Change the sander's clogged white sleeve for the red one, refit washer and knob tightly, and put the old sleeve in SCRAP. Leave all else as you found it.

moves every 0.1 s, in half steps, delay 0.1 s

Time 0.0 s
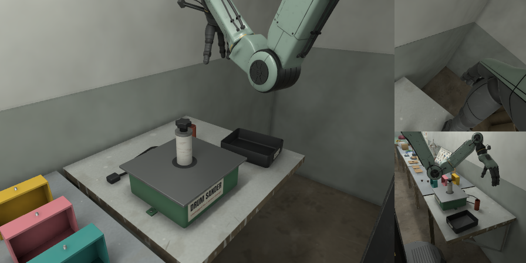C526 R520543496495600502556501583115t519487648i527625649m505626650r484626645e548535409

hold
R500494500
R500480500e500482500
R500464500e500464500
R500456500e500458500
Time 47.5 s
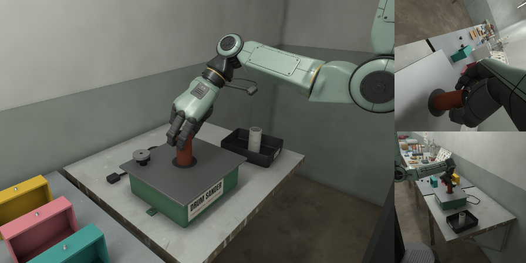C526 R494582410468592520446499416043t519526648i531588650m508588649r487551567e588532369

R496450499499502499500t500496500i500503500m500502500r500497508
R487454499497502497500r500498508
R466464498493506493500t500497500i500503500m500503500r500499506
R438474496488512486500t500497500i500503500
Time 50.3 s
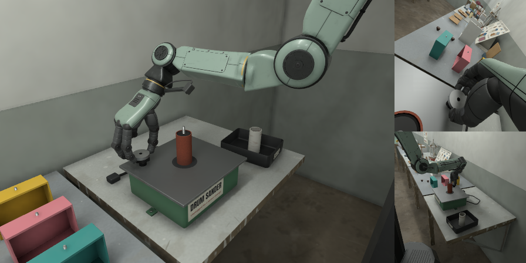C526 R463590406500600500426500433042t519525649i531586650m508587650r487548580e557526388

Rt501511498i499495499m500497499r500500497
Rt501517497i500493499m500495499r500500496
R500496500m500494498
R503476500i499491498m500493498r500500497
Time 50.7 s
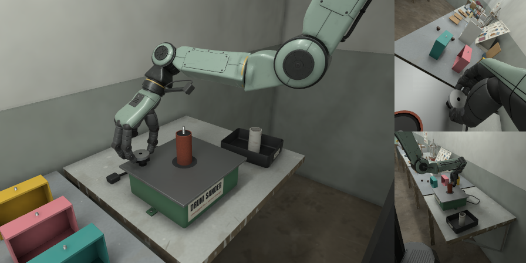C526 R463590406500600500426500433040t519527648i531586650m508586650r487548576e557526388

R510452501r500500497
R531436505r500500497
R557432507t502515497r500501497
R578438508r500501497
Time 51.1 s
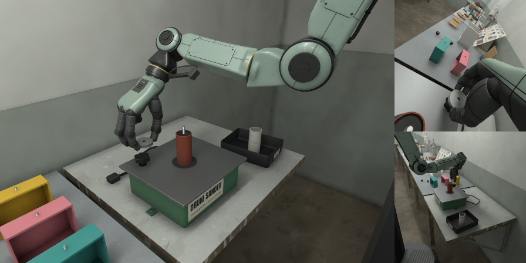C526 R468579407500600500426500433040t519527648i531585650m508586650r487549573e559527387

R589446511
R588458513r500501497
R577472510
R552492506
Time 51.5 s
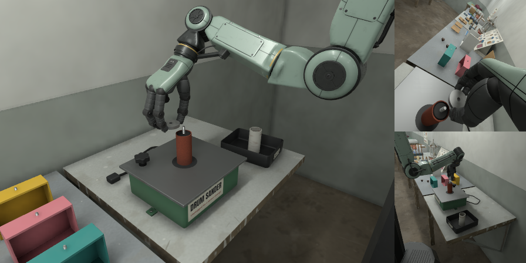C526 R487568409499600500426499433040t519527648i531585650m508586649r487550569e571530382

R530508504r500502499
R511510503
hold
hold
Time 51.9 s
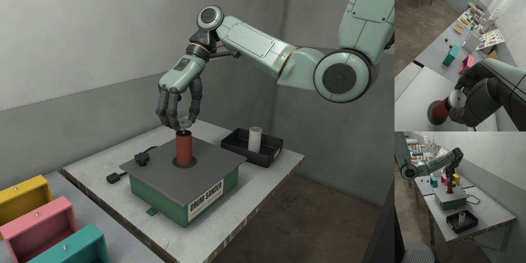C526 R493569410500600500426500433040t519527648i531585650m508586649r487552568e575531380

hold
R501502501
R503504503
R503508503
R501512501
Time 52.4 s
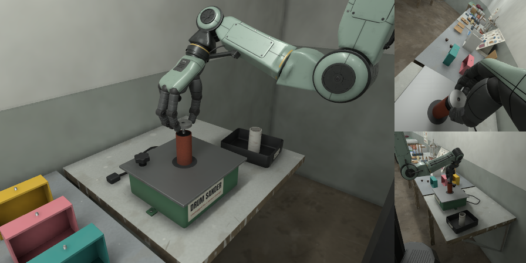C526 R493569410500600500426500433040t519527648i531585650m508586649r487552568e576531380

R500516500
R500520500
R501520499
R500516500
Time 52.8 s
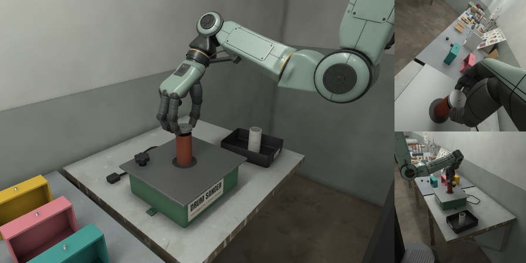C526 R493573410500600500426500433040t519527648i531585650m508586649r487552568e576531380

R500510500
hold
hold
Rt501508499i500496499m500497499
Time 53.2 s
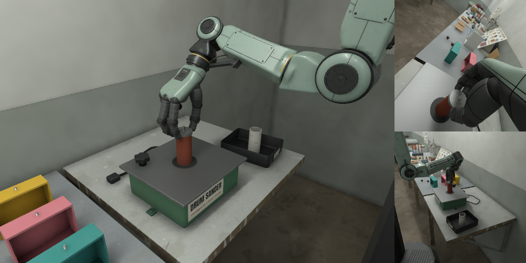C526 R493575410500600500426500433040t519526649i531585650m508586649r487552568e576531379

Rt500501500i500499500m500499500
Rt500499500i500501500m500501500
hold
Rt500499500i500501500m500501500
Ri500501500m500501500
Rt500498500i500503500m500503500
hold
Rr500499502
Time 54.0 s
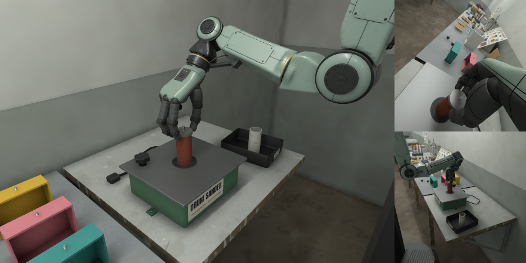C526 R493575410500600500426500433045t519524649i531588650m508588650r487552568e576531379

Rr500497507
R500490500t500499500i500501500r500497508
R500474500m500501500r500498508
R489468497t500498500i500502500r500499505
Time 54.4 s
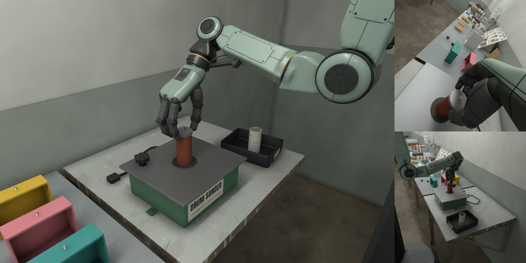C526 R493574410500600500426500433048t519523649i531590650m508590650r487549574e576531379

R472476498r500500503
R450488494m500501500
R431498491r500500501
R418510490
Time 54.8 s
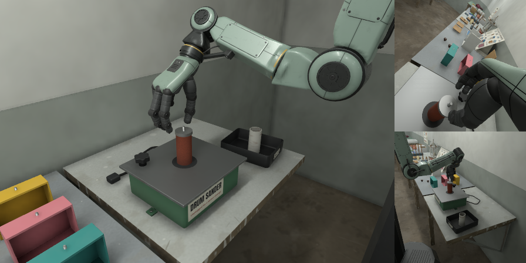C526 R487569409500600500426500433051t519521649i531591650m508591650r487549579e572530382

R414524489
R423542490
R442558491
R463560495
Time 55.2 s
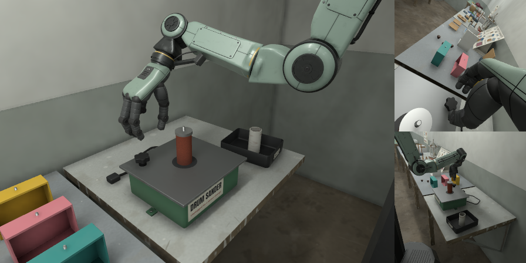C526 R469575407501600500426501433052t519521649i531592650m508592650r487548579e560527387

R482548499
R494532500
hold
hold
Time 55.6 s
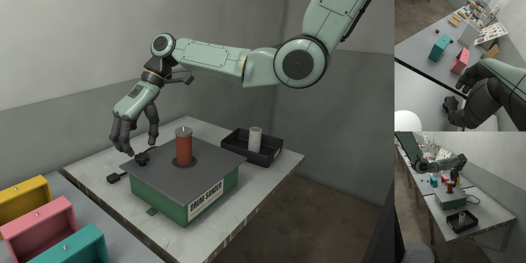C526 R463585406501600500426500433052t519521649i531592650m508592650r487548580e556526388

hold
hold
R500502500500506500500
R500504500500514500500
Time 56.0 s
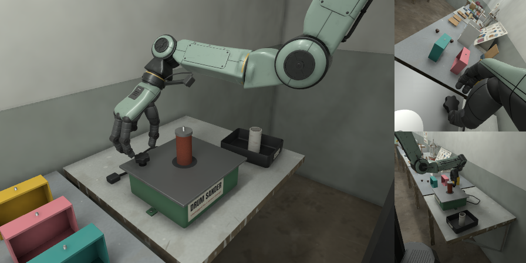C526 R464585406500600500426500433052t519521649i531592650m508592650r487548580e557526388

R500506500500522500500
R500506500500528500500
R501508499500530500500
R500508500501530501500t500501500
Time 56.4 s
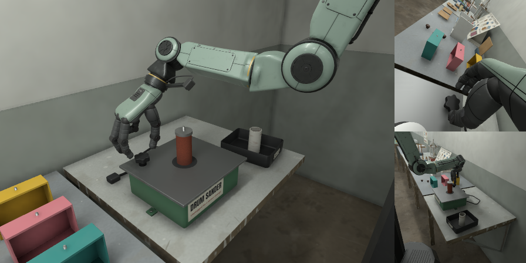C526 R464587406500600500416500445052t519521649i531592650m508592650r487548580e561528385

R499512499501528501500i500499500m500499500
R499514499500524500500t500502500i500498500
R501522499500516500500i500499500
R500526500500508500500t501509499i499496499m500496499r500500498
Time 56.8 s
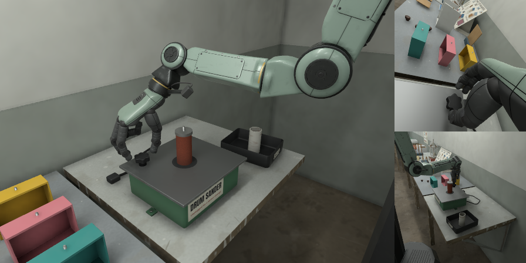C526 R463589406501600500407500464050t519522649i531591650m508591650r487548580e566529382

R500518500t500501500i500498500m500498500r500500501
Rt500505500i500497500m500497500r500500499
Rt500497501i500501501m500500501r500500501
Rt500499500i500499500m500499500
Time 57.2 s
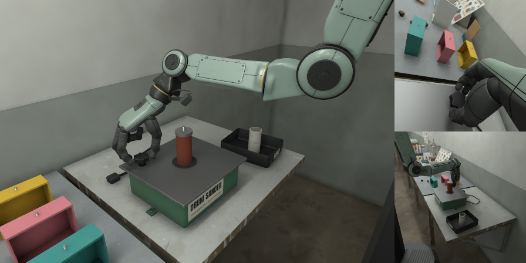C526 R463593406501600500405500468042t520527649i531587650m508588649r487548579e566529381

Rt500503500i500496500m500496500
Rt500505500i500494500m500493500
Ri500495500m500495500
Rt500499500i500495500m501500500
Rt500509498i499496499m500497499r500500499
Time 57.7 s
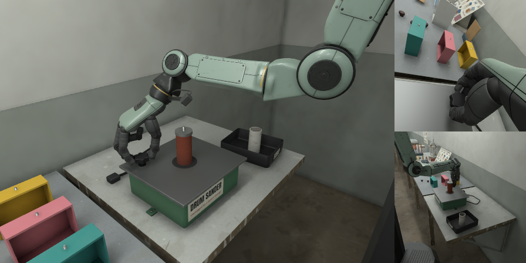C526 R463593406500600500405500468036t520528649i531583650m508583650r487548580e566529381

Rt501519495i499493498m500492497r500500496
Rt503527492i499489497m499488496
R501496501t503525493r500500496
R503478500i498487497m499488496r500500497
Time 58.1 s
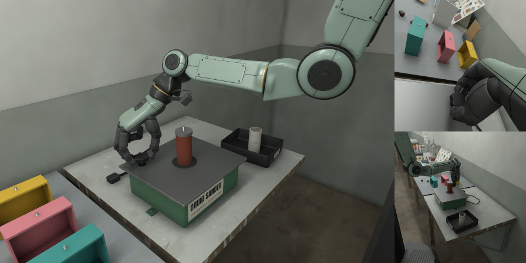C526 R463593406501600500405500468033t519530648i531582650m508583650r487548576e566529381

R506454500r500500497
R517434503m500488496r500500497
R534424505r500501497
R550424506500500500500
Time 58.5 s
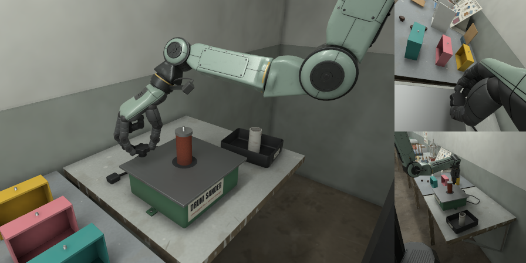C526 R465584407500600500405500468033t519530648i530582650m508583649r487548572e568530380

R561430509r500501497
R571442510
R578452511
R572464509r500502499
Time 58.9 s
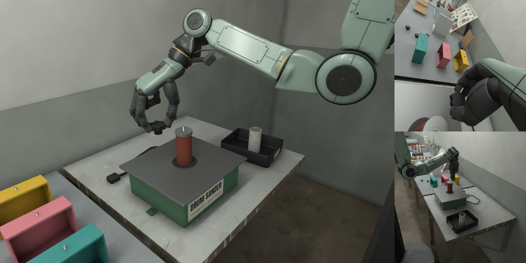C526 R478568408499600500405499468033t520530648i530582650m508583649r487550569e576531377

R561478509
R541498506
R520510502
R507510501
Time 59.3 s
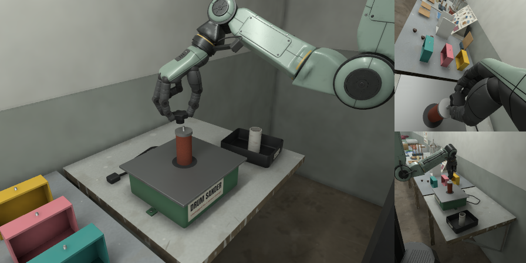C526 R492563410499600500405499468033t520530648i530582650m508583649r487552568e583532373

hold
hold
hold
R501502499
R503506497
